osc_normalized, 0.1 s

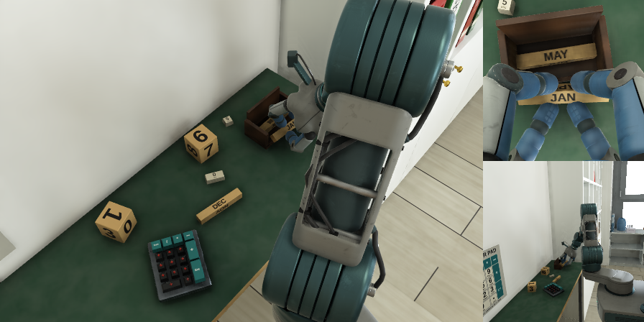R 449 -372 45, 48 -12 -87, -77 -54 -35, 21, tips 0 -21 157, 24 0 157, 0 19 157, -21 0 157. Camera 145 165 765, 37 -45 -81, -79 -61 -3

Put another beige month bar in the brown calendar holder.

[0.018, 0.008, -0.002, 0.002, 0.000, 0.012, 0.92, 0.000, 0.000, 0.000, 0.000, 0.000, 0.000, 0.000, 0.000, 0.000, 0.000, 0.000, 0.000]
